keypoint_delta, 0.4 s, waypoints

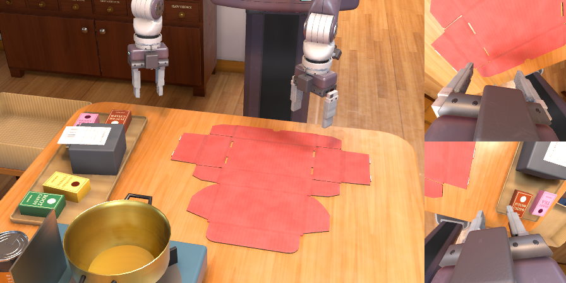R -171 669 1236, -6 99 -9, -94 -8 -33, 50. L 244 685 1143, 1 100 0, -62 0 79, 94. Base. Camera 789, 0 56 83, 100 1 0

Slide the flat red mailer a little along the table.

R613517504492502498515493458 L460526448552501522445500476 B500500501
